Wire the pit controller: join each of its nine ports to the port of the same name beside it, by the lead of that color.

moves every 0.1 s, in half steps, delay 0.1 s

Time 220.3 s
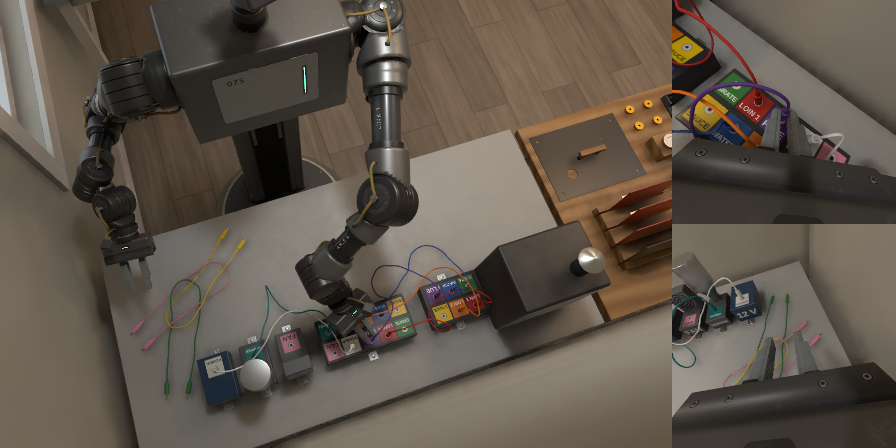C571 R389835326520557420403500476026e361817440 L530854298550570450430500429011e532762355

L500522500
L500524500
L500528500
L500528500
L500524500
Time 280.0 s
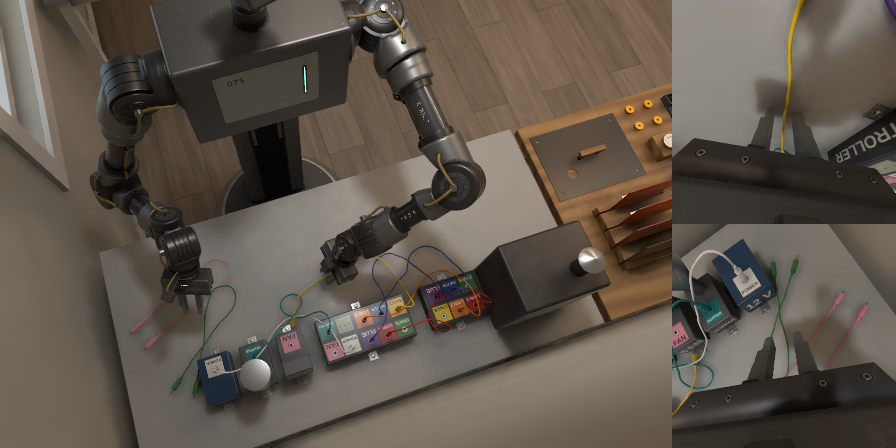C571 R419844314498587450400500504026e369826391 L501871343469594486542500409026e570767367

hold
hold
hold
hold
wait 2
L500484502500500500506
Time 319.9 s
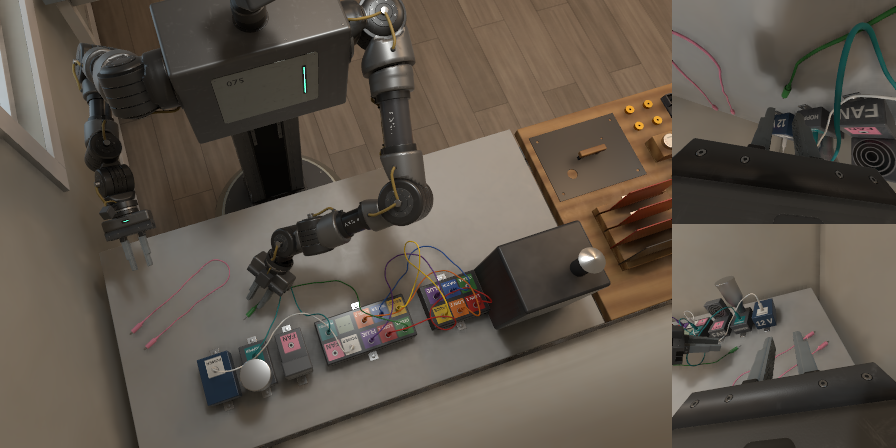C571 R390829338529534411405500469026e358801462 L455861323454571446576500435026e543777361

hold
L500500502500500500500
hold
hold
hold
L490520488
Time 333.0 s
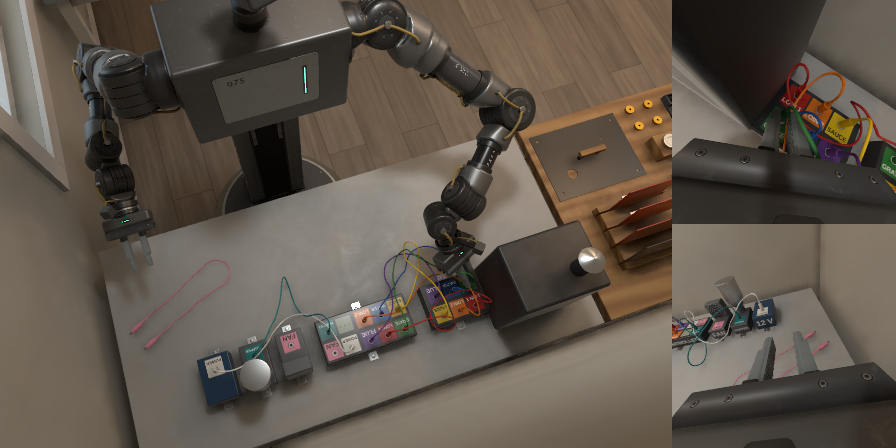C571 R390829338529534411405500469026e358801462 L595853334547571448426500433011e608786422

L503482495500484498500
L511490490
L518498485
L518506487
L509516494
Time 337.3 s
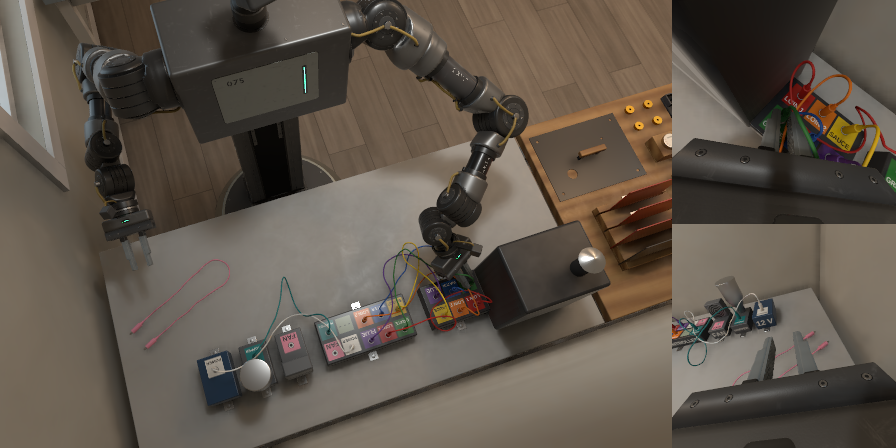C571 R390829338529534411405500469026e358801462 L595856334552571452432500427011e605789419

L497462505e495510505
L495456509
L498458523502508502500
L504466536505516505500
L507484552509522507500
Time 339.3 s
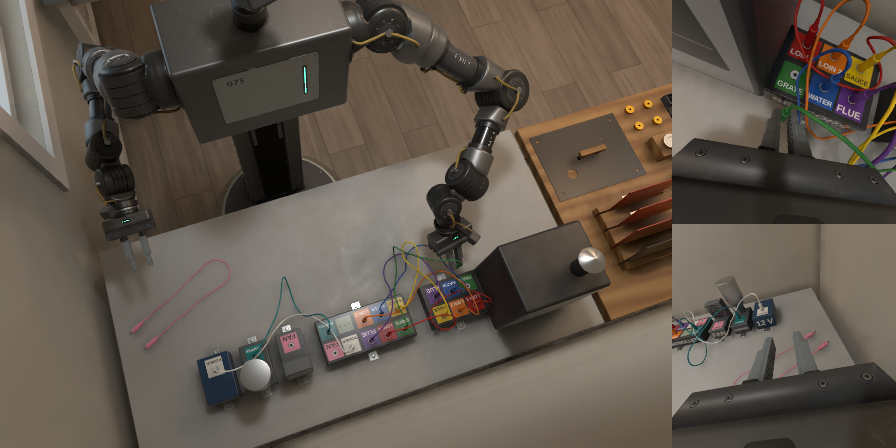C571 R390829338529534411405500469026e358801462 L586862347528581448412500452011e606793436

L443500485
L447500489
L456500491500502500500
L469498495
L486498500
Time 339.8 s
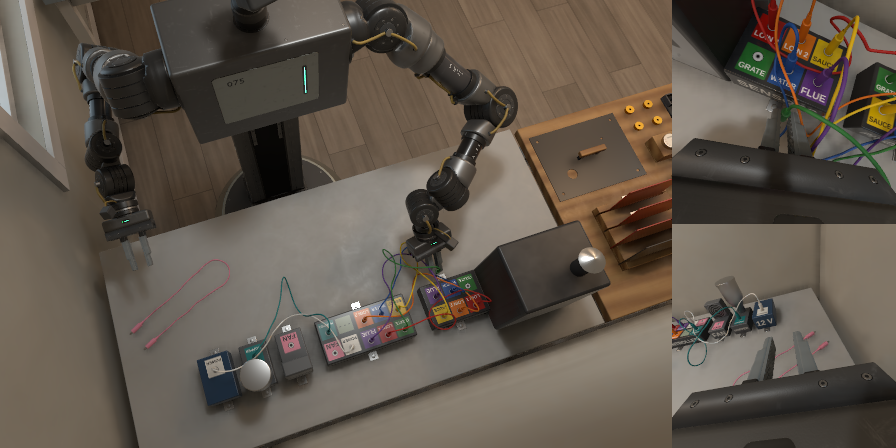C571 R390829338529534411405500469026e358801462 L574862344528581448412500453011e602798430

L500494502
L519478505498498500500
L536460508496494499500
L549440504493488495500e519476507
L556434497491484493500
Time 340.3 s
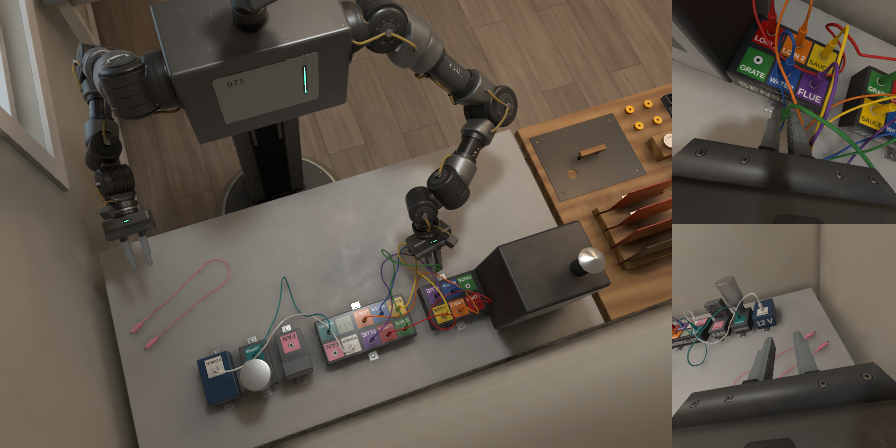C571 R390829338529534411405500469026e358801462 L577857345530579447413500451011e604796432

L562438481488478492500
L564456471488476492500
L558478460490478491500
L547498456493484493500
L532510464495490495500
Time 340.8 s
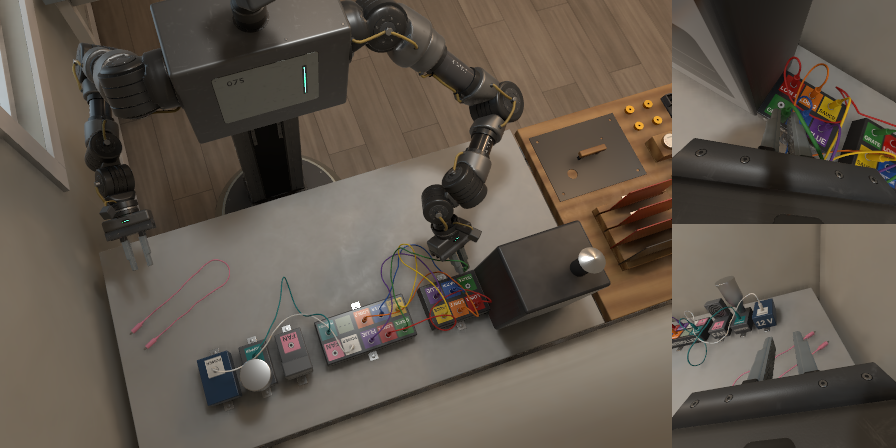C571 R390829338529534411405500469026e358801462 L591846339543573446422500438011e605793429

L518512475
L508508488
hold
hold
hold
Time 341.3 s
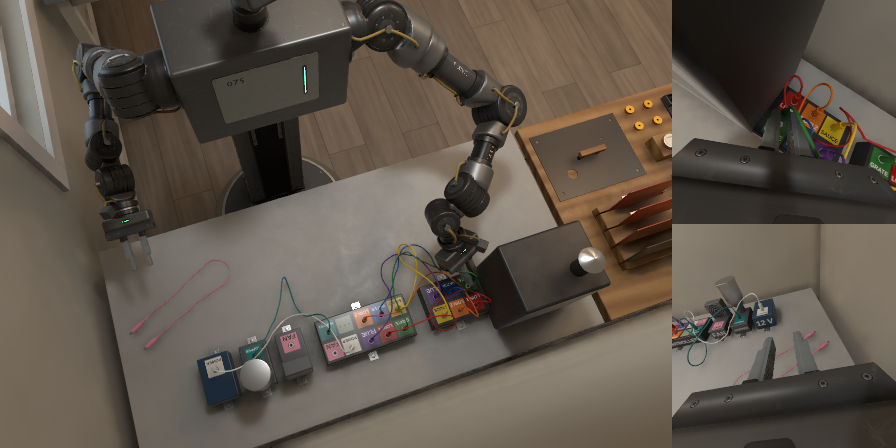C571 R390829338529534411405500469026e358801462 L596847334547571447425500434011e605791426

hold
L498516500
L498530500
L500534500
L502526500
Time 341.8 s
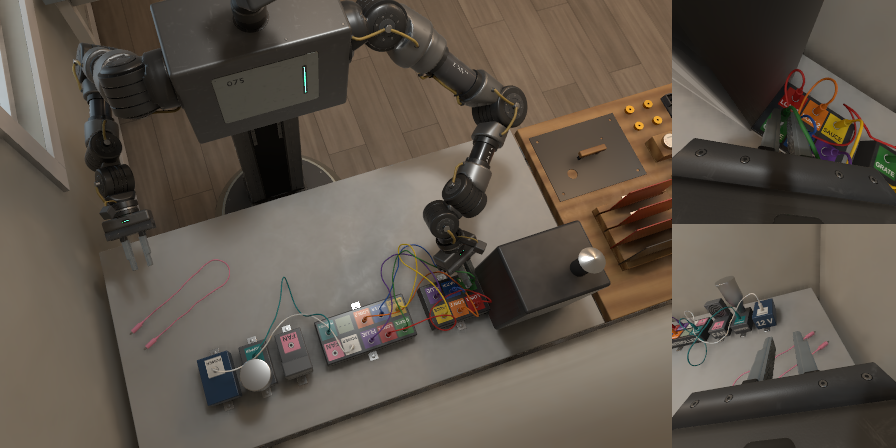C571 R390829338529534411405500469026e358801462 L595852334547571447425500434011e605791426

L500518500
L498514500
L500510500
L500508500
L500506500
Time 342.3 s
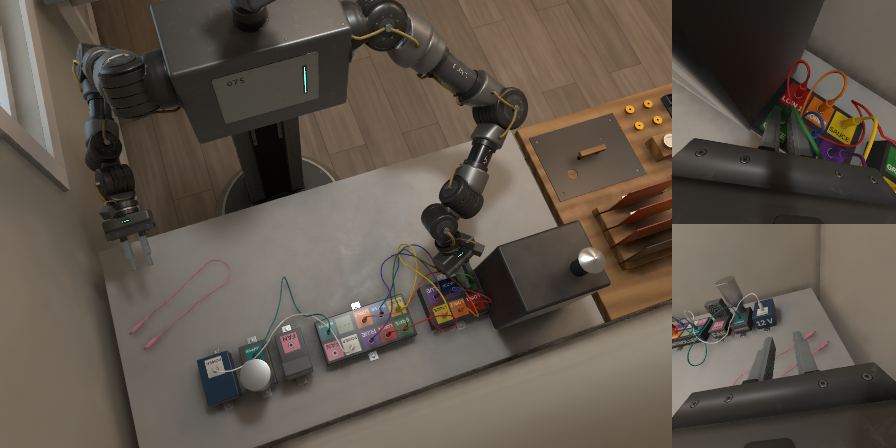C571 R390829338529534411405500469026e358801462 L595855334547571447425500434011e606791426

hold
hold
hold
L500508500
L500516500e503494493
L500522500
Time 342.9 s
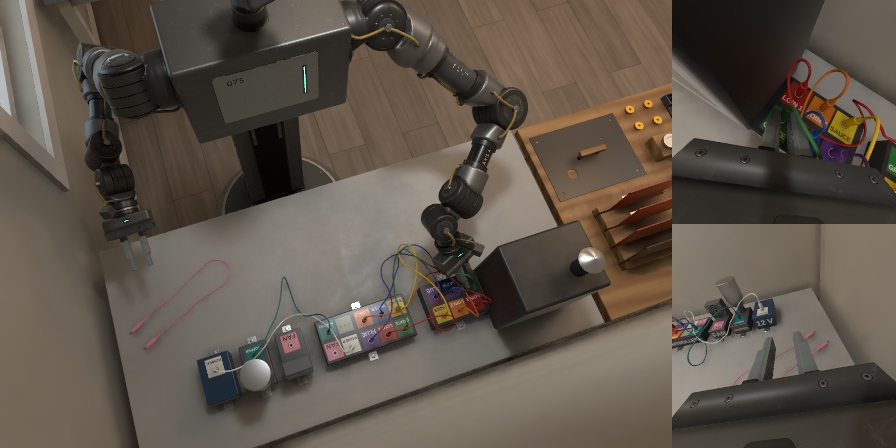C571 R390829338529534411405500469026e358801462 L595857334547570447425500434011e606790425

L500524500
L500526500
L500526500
hold
hold
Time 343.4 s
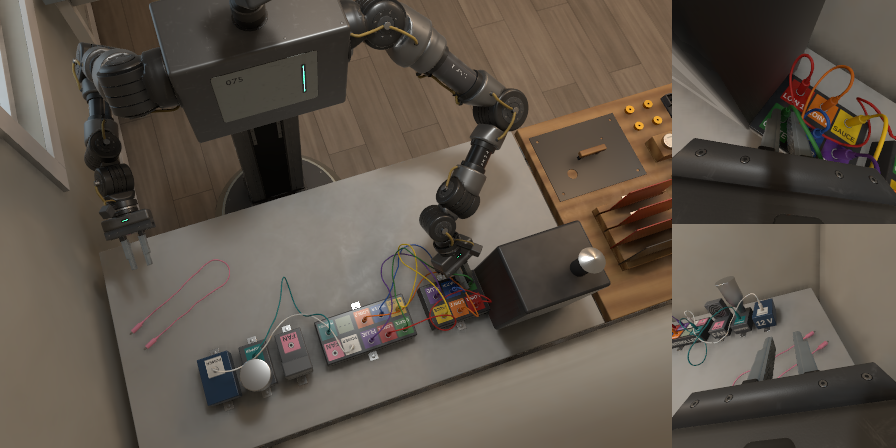C571 R390829339529534411405500469026e358801462 L595858334548569446425500434011e606790424

hold
L498510500
L500498500
L498494500
hold
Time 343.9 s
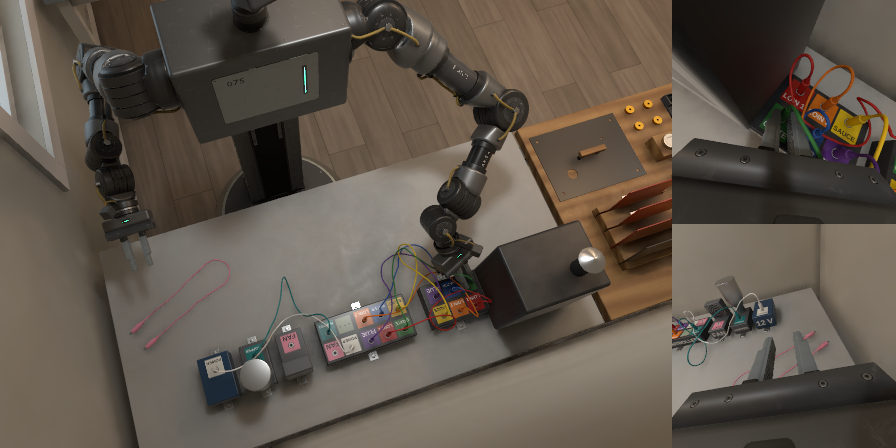C571 R390829338529535411405500469026e358801462 L595858334547571447425500434011e606791425

hold
L498494500498500500500
hold
hold
hold
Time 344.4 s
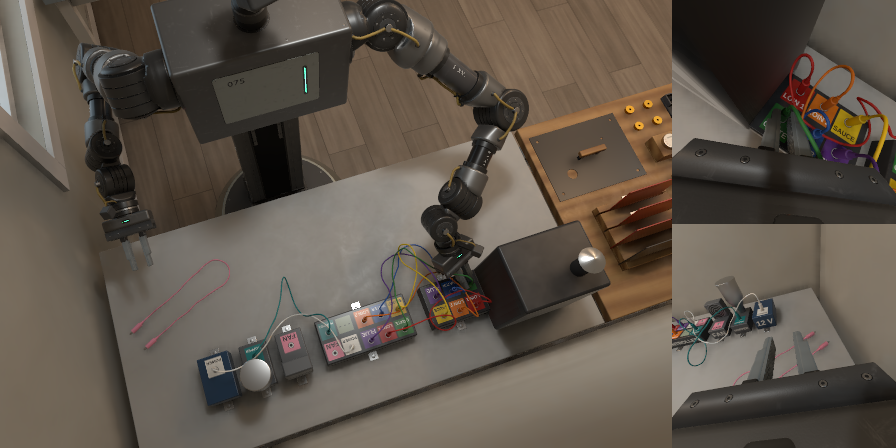C571 R390829338529535411405500469026e358801462 L595858334546571447425500434011e606790425

L498496500500500498510
L498498500500500498515
hold
L499500504
L492486512
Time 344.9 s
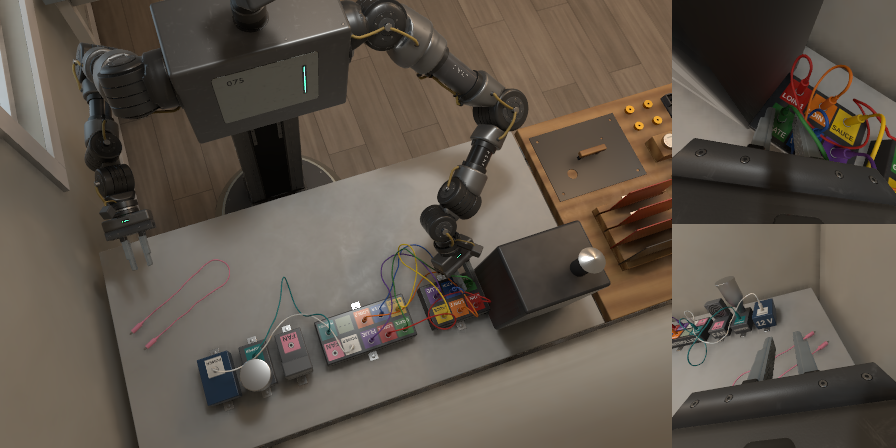C571 R390829338529534411405500469026e358801462 L595858334547570447425500434026e606790425

L481470521
L474454527
L476446526
L477442522e473546521
L483448517500500500500e454566514
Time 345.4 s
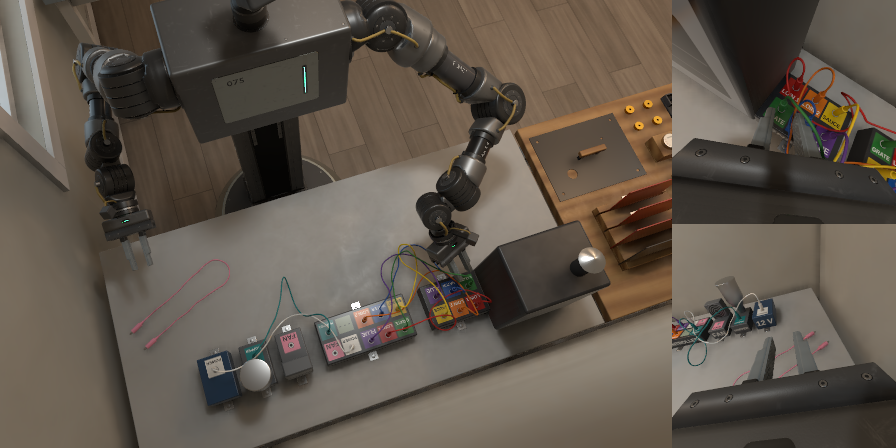C571 R390829338529534411405500469026e358801462 L590847339547570446424500435026e604795430

L489458510e438578502
L493464505500500500500
L492464501
L495472507
L498488514
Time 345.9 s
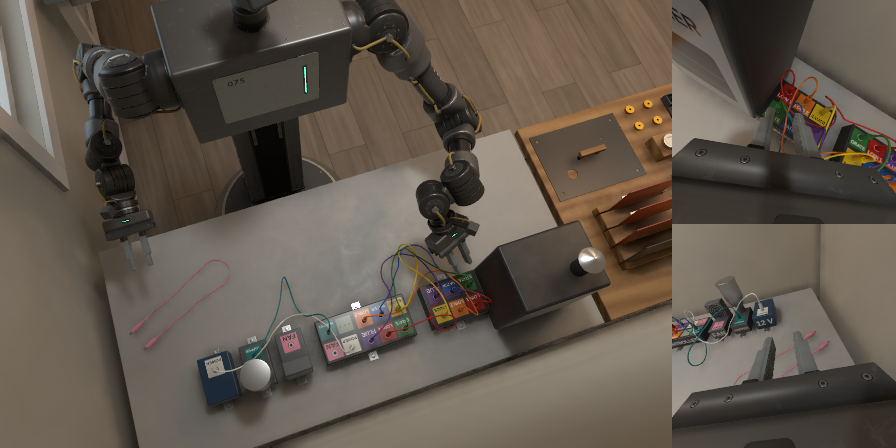C571 R390829338529534411405500469026e358801462 L588837341545571446424499435026e576820429

hold
hold
L502502500500498500500
hold
hold
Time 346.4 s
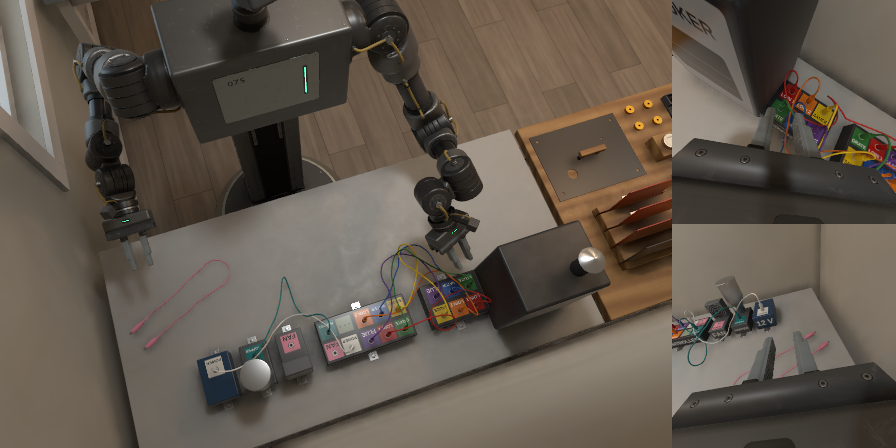C571 R390829338529534411405500469026e358801462 L588837342547570446425500434026e571823429

hold
hold
B500500494
B500500484
B500500469
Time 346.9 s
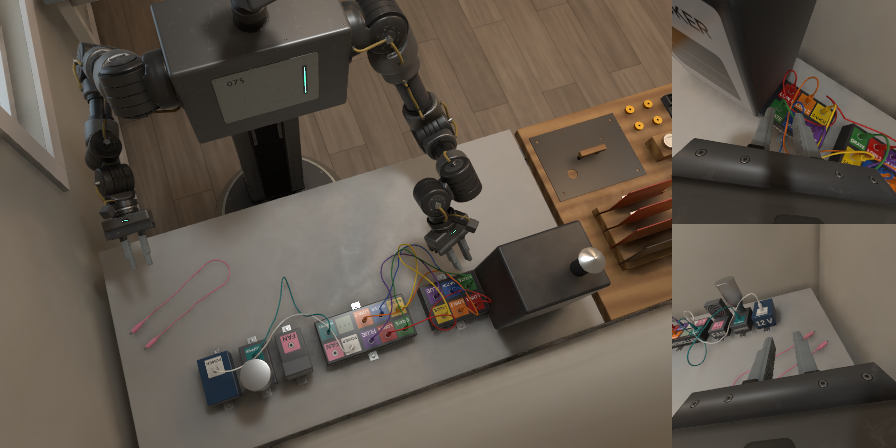C571 R389829339528534410404500471026e358801464 L586837340546570446423500436026e570823427

L496500499 B500500456
R496500501 B500500445
L498500498 B500500435
R498500502 B500500429
B500500424
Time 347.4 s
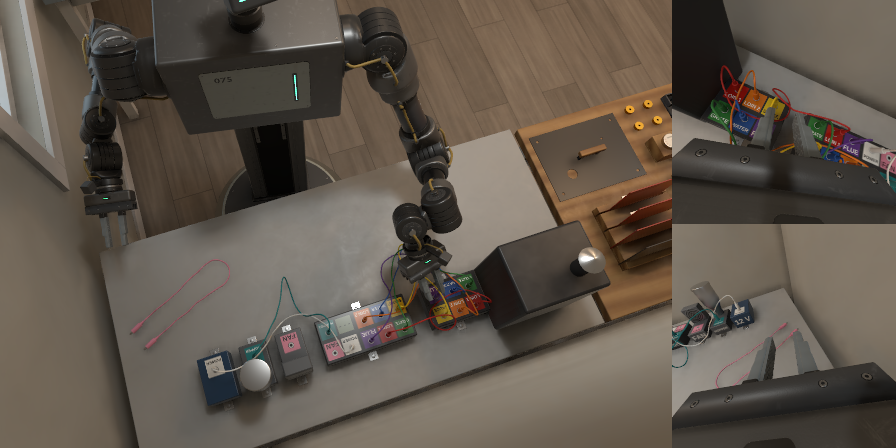C571 R368829357509534407400500491026e365801485 L562837316533570437412500453026e565823405

B500500423
L498500500 B500500423
B500500427
B500500432
B500500440
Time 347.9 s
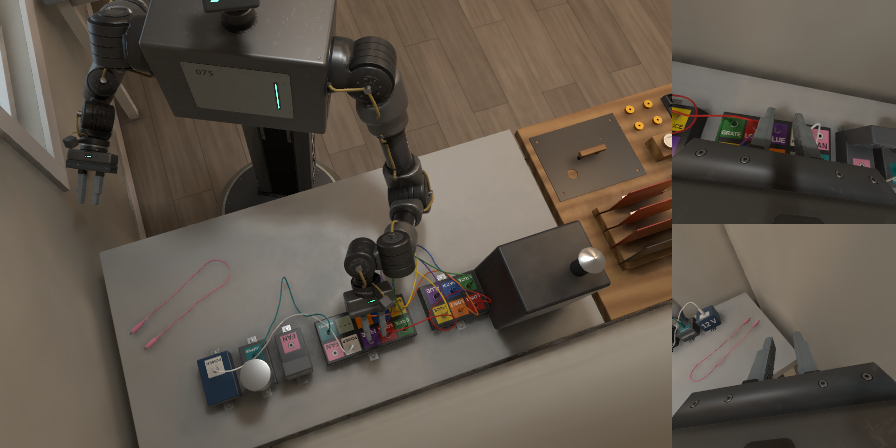C571 R348829385483534408402500518026e379801509 L524837294516570431402500478026e551823379

B500500450
L502498500 B500500463
R502500498 B500500476
L504500501
R501500496
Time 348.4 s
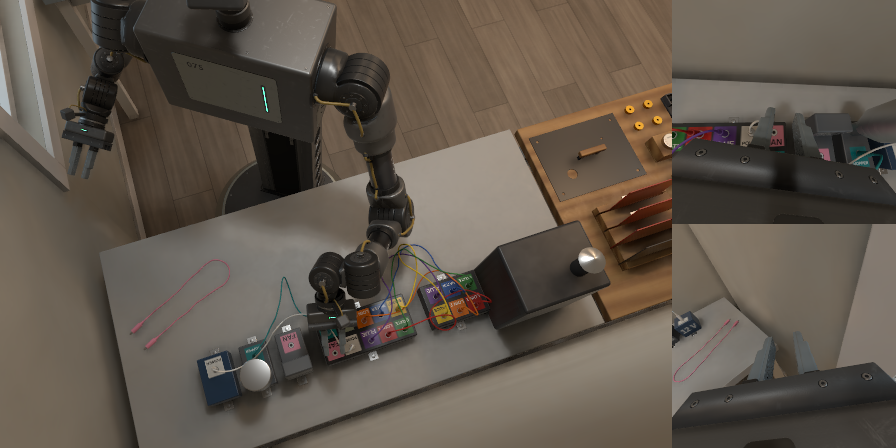C571 R342829399472534410405500530026e388801519 L505836288507570429401500490026e542823369

hold
hold
hold
hold
L482502503504516501500
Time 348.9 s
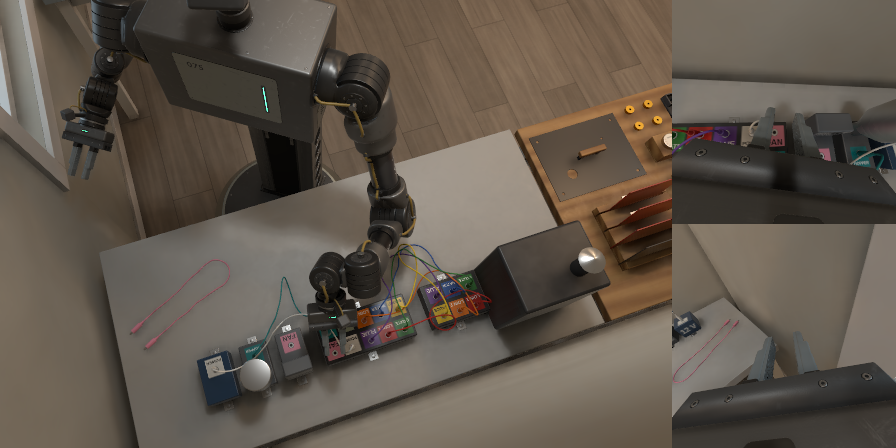C571 R342829398472534410404500529026e388801518 L506837288507570429401500490026e542823369

L461504507507536503500e496506511
L431506510508562499500e547480490
L411506511505582491500e593448462
L403508512496590478500e580446456
L401512515489592469500
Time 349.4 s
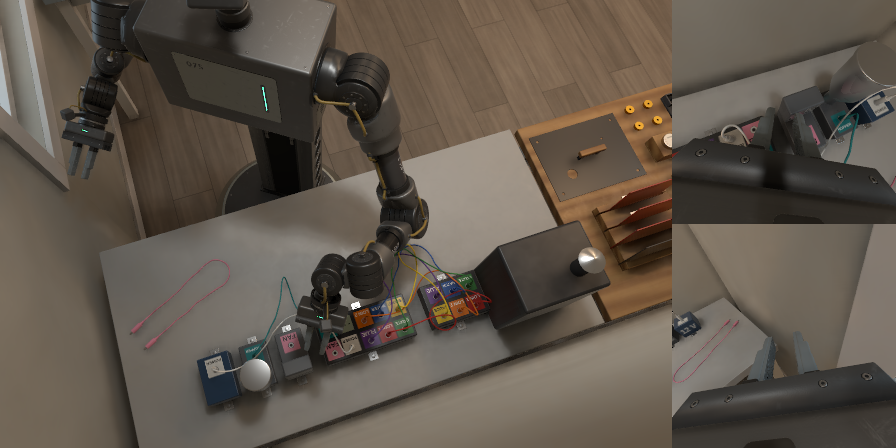C571 R343829398472534410404500529026e388801518 L489838290476574437409506541026e553817364

L395510514480590463500
L393506512473586458500
L393508512468584455500
L394506512466582453500
L396508509462580454500
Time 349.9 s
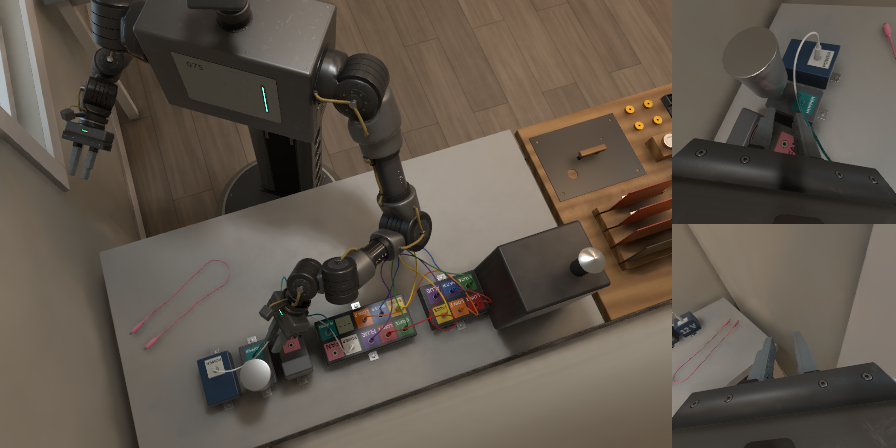C571 R342829398472534410404500530026e388801518 L466840293460573444460541582026e549815359

L394506510460578454500
L394506512459576452500
L391504512458576452500
L393506512456574453500
L393506512455574451500
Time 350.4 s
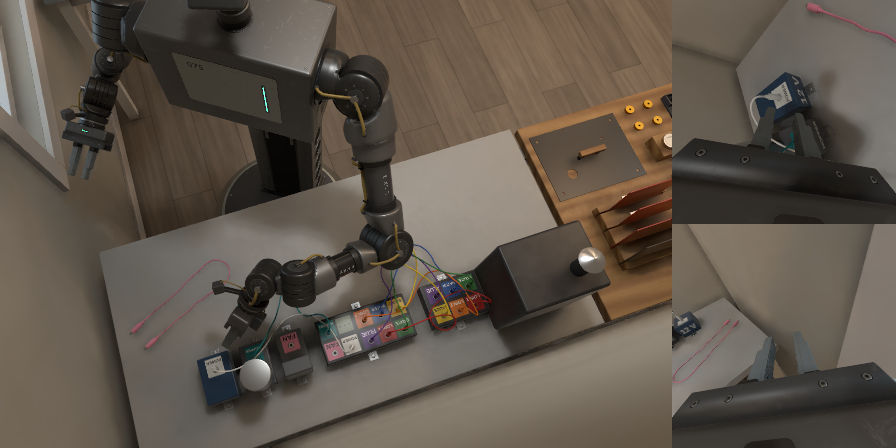C571 R342829398472534410404500530026e388801518 L436842296454572448542570558026e533810345

L393506514455574451500
L393506514456574453500
L391506514454572453500
L391506514451572451500
L393510516453572451500
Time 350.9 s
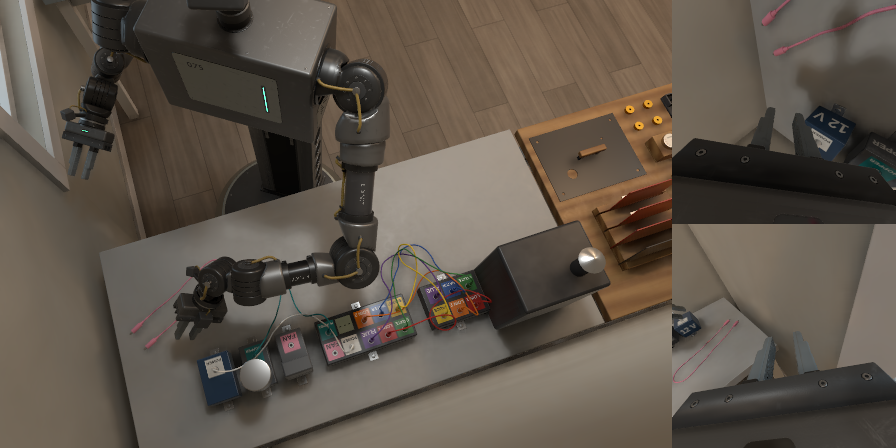C571 R342829398472534410404500530026e388801518 L409844299451571449585551489026e511797332

L399518517454570453500
L421546513456566455500
L447574511461560460500
L475578506471546470500
L490564504481530481500
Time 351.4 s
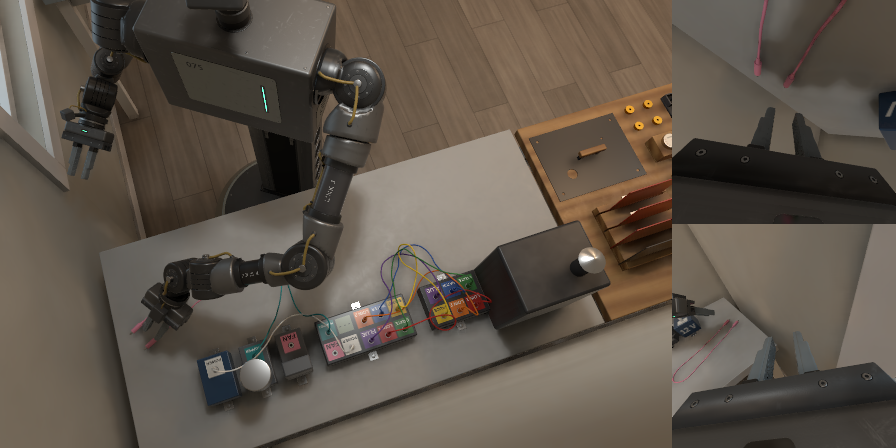C571 R342829398472534410404500530026e388801518 L391856302450571450574506433026e489786330

L500538502490514491500
hold
hold
hold
hold
L489520486
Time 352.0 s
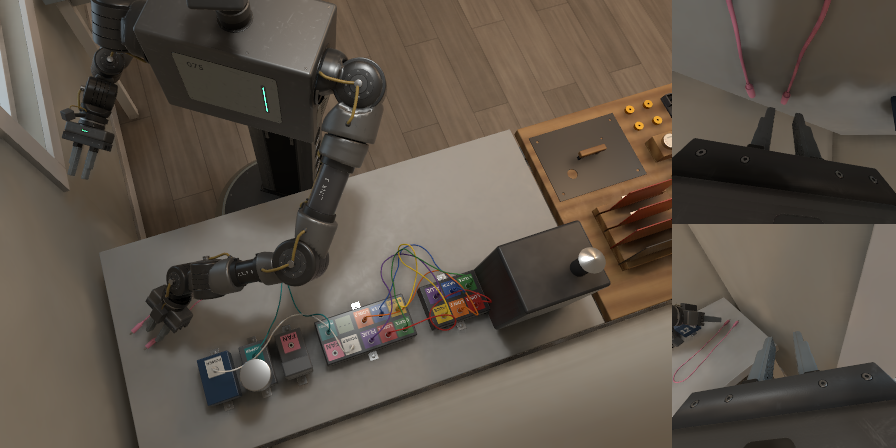C571 R342829398472534410404500529026e388801518 L391861302450571450570500429026e488787331

L479538473
L477546471
L482540479
L492524491
L500508498
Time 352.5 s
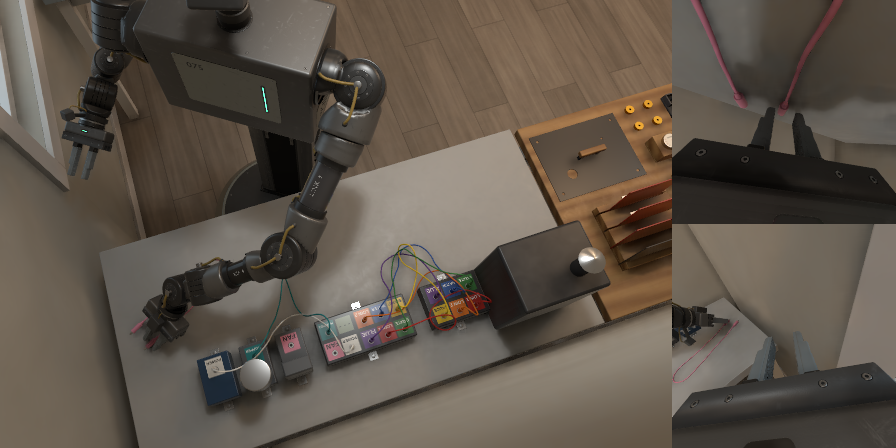C571 R342829398472535410404500530026e388801518 L387870297450571450570500429026e479790337

hold
L500500500500500500474
hold
hold
hold
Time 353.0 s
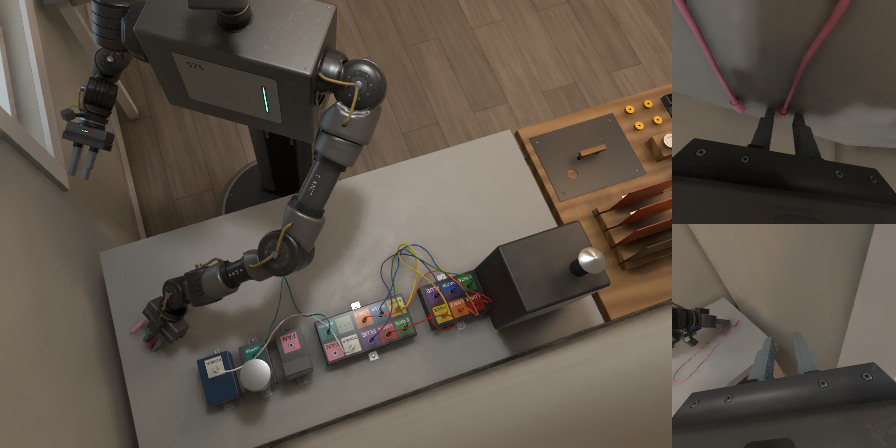C571 R342829398472534410404500529026e388801518 L387870297450571450570500429013e479790337

hold
hold
hold
hold
L500478500
L500456500
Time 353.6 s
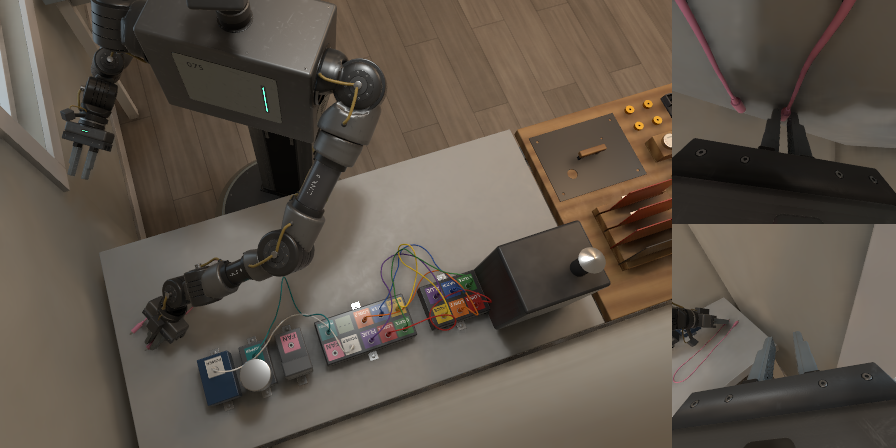C571 R342829398472534410404500529026e388801518 L387870297450571450570500429011e480790336

L502442498
L502448500
L500464500
hold
hold
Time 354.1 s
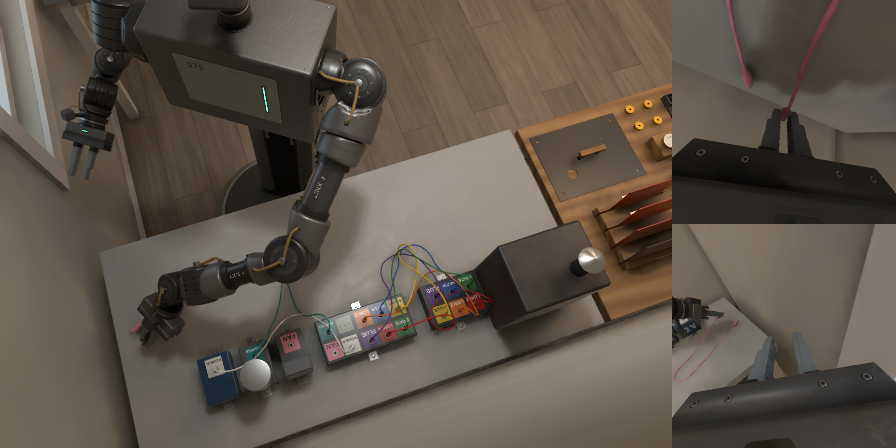C571 R342829398472534410404500529026e388801518 L387859297450571450570500429011e483785332

hold
hold
L517482503
L534462508498502498500
L559444512492512491500
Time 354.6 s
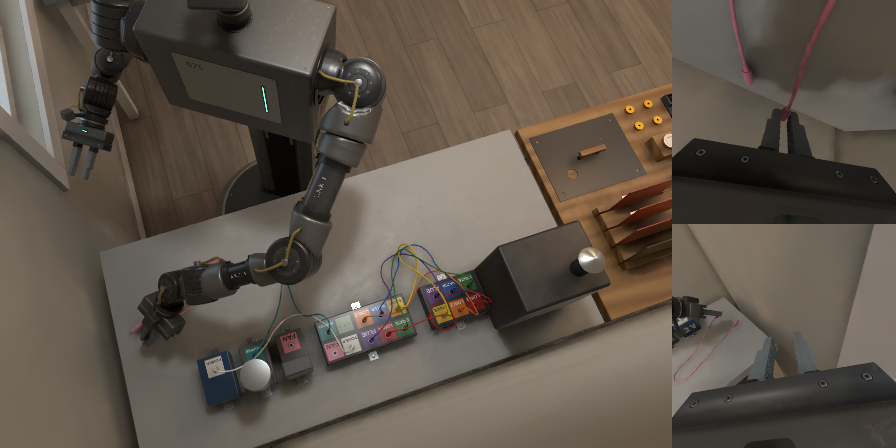C571 R342829398472534410404500529026e388801518 L390855298450570450570499429011e487783329

L578440519483524481500
L595448523470542467500
L602466527460556454500
L602478529457562446500
L604480529456562445500
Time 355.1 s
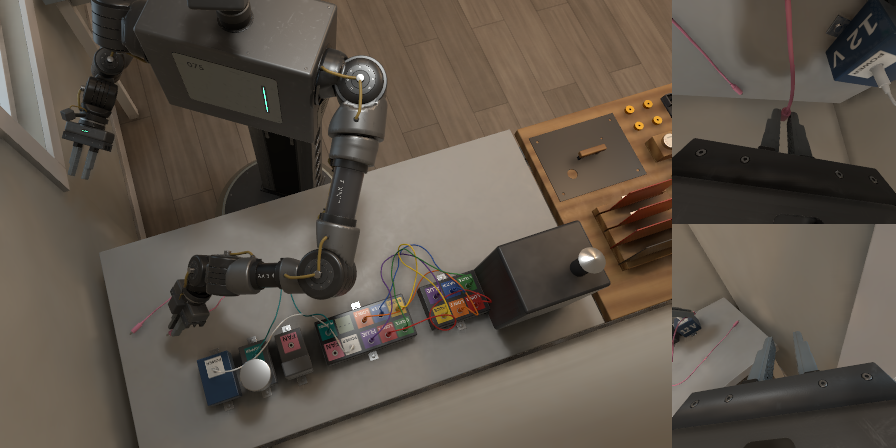C571 R342829398472534410404500529026e388801518 L413845304452571449535462414011e504768318

L606480527458562442500e530418475
L608482524457562440500e519418481
L610484516461560436500
L612488505462556431500
L618488488467552424500
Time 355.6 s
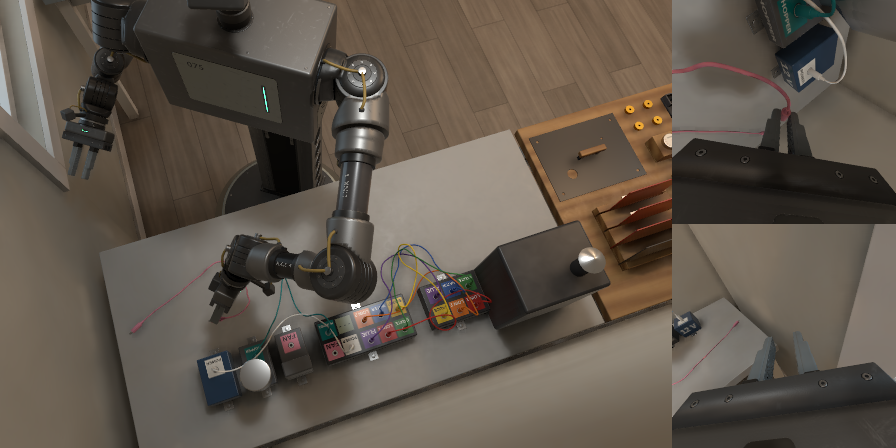C571 R342829398472534410404500529026e388801518 L436840309461575446472435430011e509753314

L620490476472546419500e482452499
L622490463479532412500
L624496455486516407500e413462513
L619506448491496408500e384476524
L605520452496484416500e371494532
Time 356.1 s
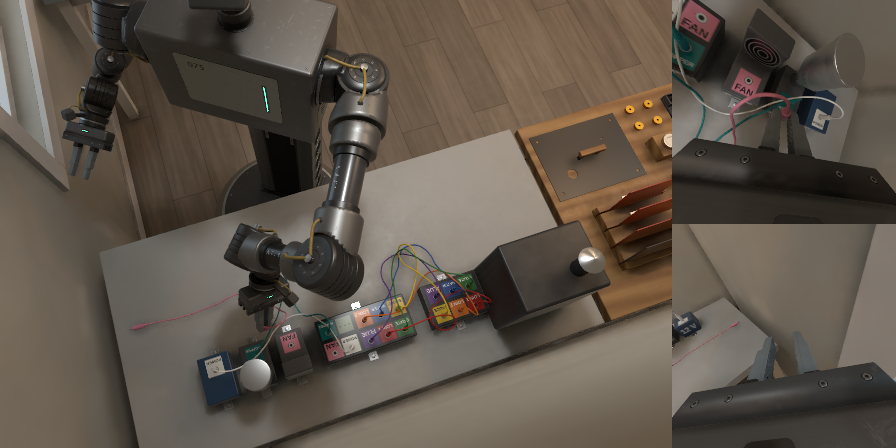C571 R343829398472534410404500530026e388801518 L466839301500579439416466457011e501740314

L568546468498482438500e392534534
L534570484498486462500e424572531
L512574498499490480500e455578524
L504560501
L498540500
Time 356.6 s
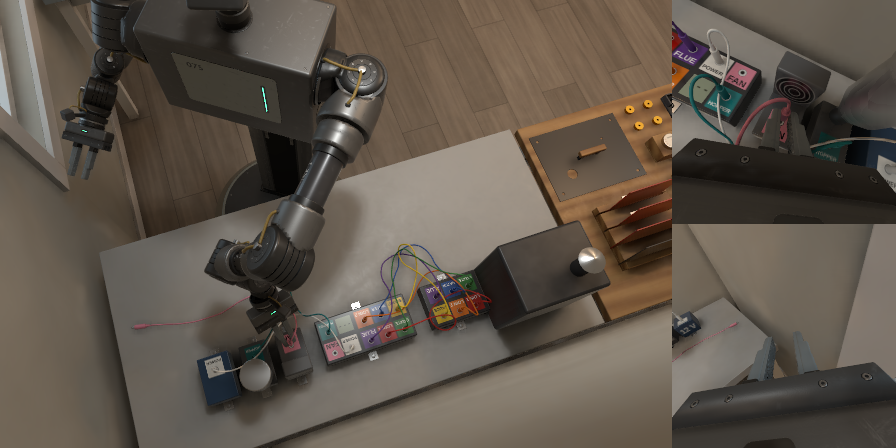C571 R342829398472535410404500529026e388801518 L479852296537571440415499447011e480750321

L500530502e505534503
L500516500e506522501
Le506510499
L500504500502500500500
hold
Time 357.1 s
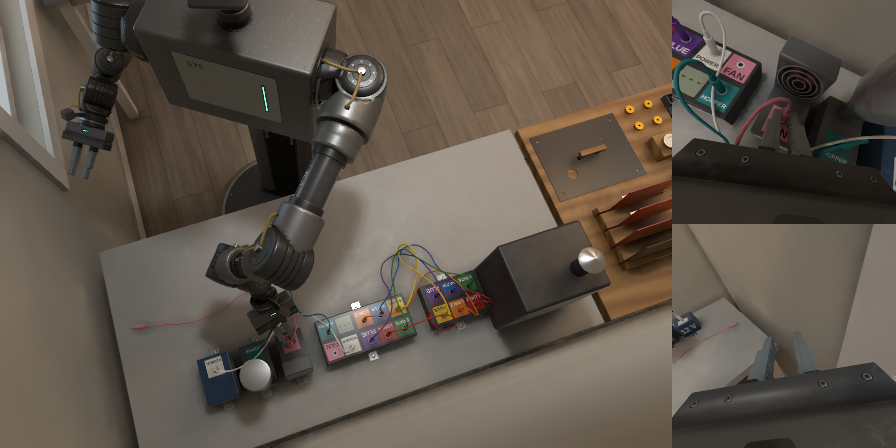C571 R342829398472534410404500529026e388801518 L479856296538570440415500447011e479756323

hold
L500516500
L500526500
L500532500
L500534500
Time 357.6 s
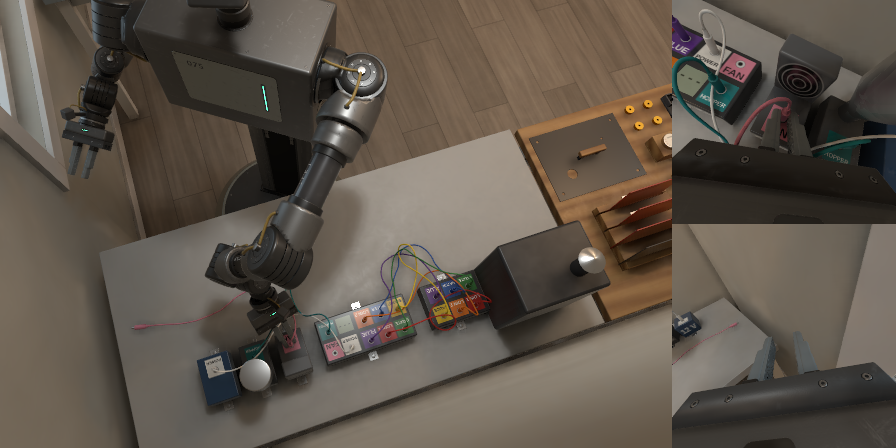C571 R342829399472534410404500529026e388801518 L478858296539569438415500447011e478759324

hold
hold
hold
L500510502
L500498502
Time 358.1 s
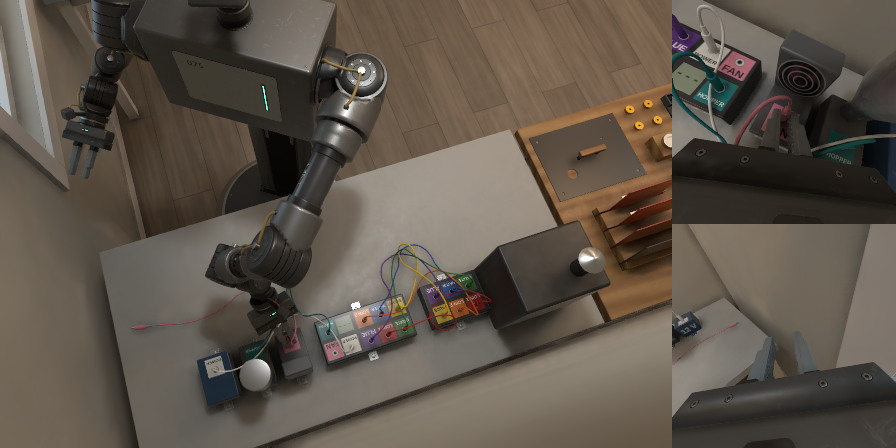C571 R342829399472534410404500529026e388801518 L479859296539569438415500447011e478759324

L500494502
hold
hold
hold
hold
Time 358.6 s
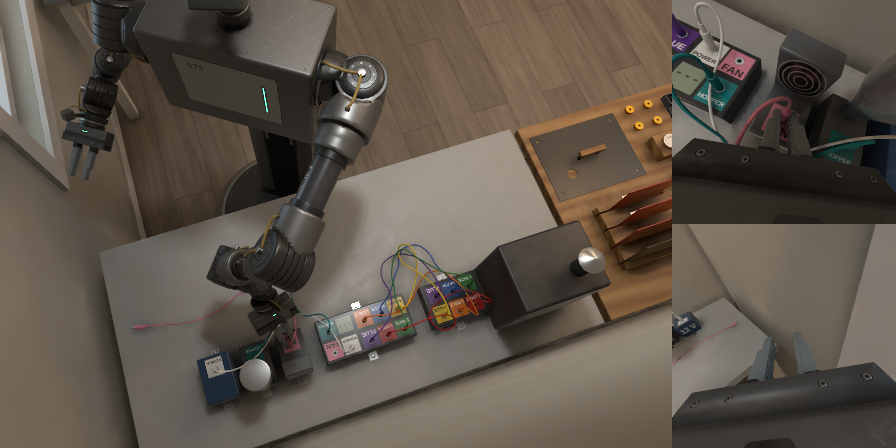C571 R342829398472534410404500530026e388801518 L479859296537571440415500447011e479758323

L498496500500500500510
L498498500500500500515
hold
hold
hold
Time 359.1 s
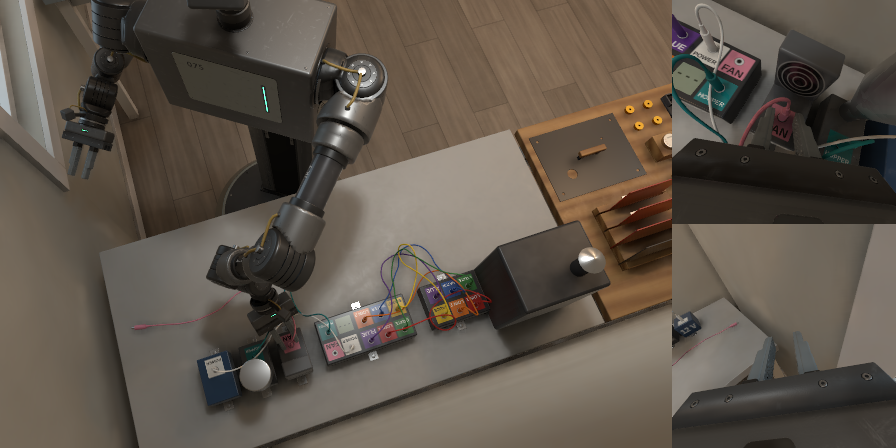C571 R342829398472534410404500529026e388801518 L478858296537571440415500447026e479757323

L500500502
L492482515
L479456532
L469420542499498506500e461424509
L459398543499494516500e451382512
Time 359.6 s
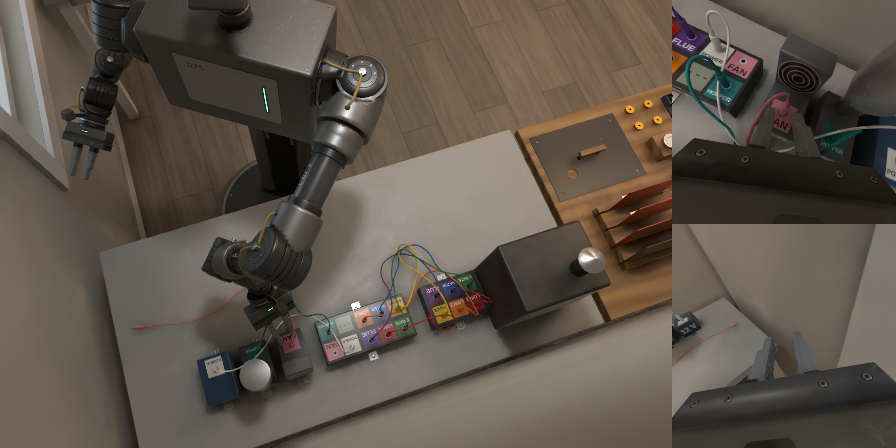C571 R343829398472534410404500529026e388801518 L476853300537571440415500447026e478755323

L425418535501488540500e473388509
L387458525503480564500e511432494
L358498514509474578500e543484479
L349520507514472581500e553520475
L344528504520470582500e568554468
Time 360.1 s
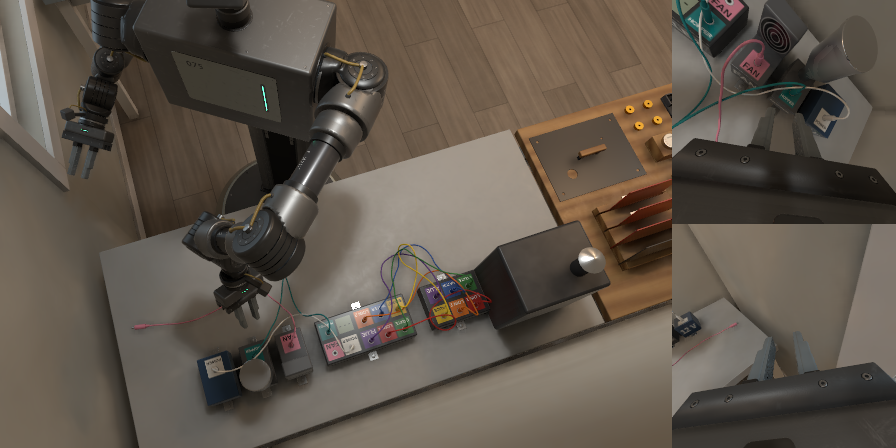C571 R342829398472534410404500529026e388801518 L448841307506585448436463433026e478737322

L343526506526468581500
L345524506531468578500
L347526506537468575500
L348526503543468572500
L350526501548470569500
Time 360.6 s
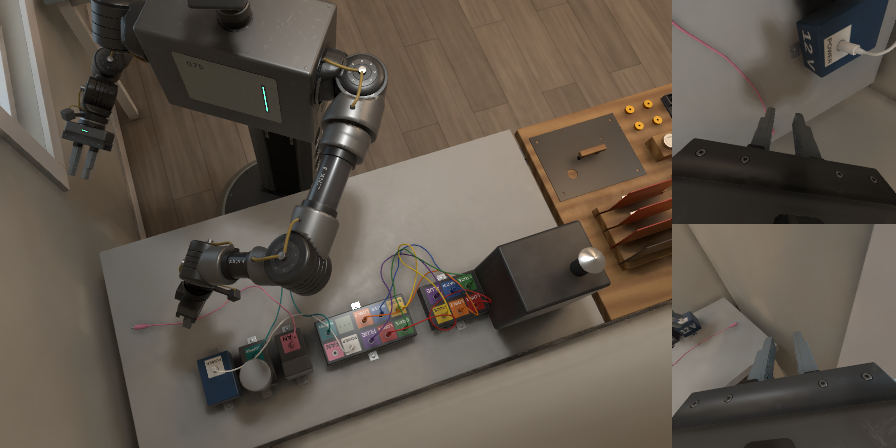C571 R342829398472534410404500529026e388801518 L409847309462587468486460409026e488755319

L362538501552472566500
L380550500553476560500
L425560498542482546500
L469554497527488528500
L496538499514494514500
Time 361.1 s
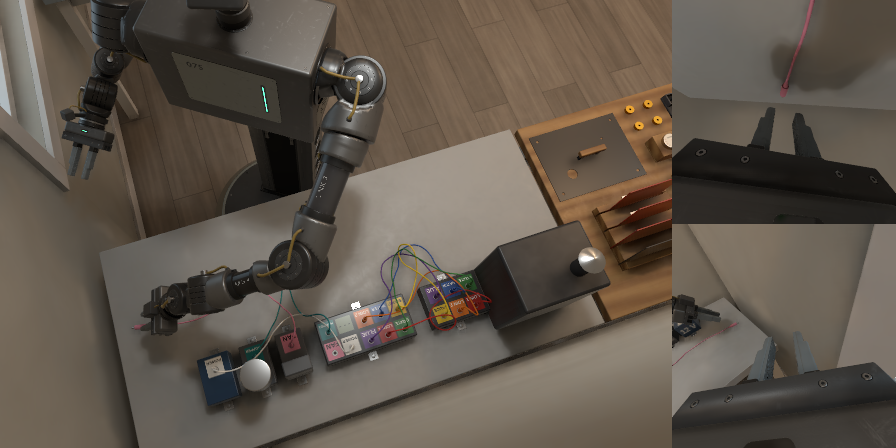C571 R342829398472535410404500529026e388801518 L385859310432572489513497401026e487779327

hold
L502504498
hold
hold
L484520499
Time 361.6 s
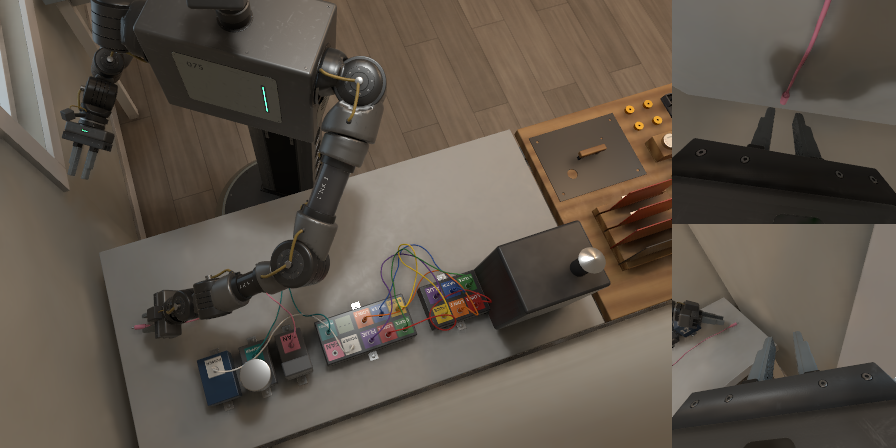C571 R342829398472534410404500529026e388801518 L385861310430571490514500401026e487781328

L469540495500502500500
L465548498
L475538496
L486524500
hold
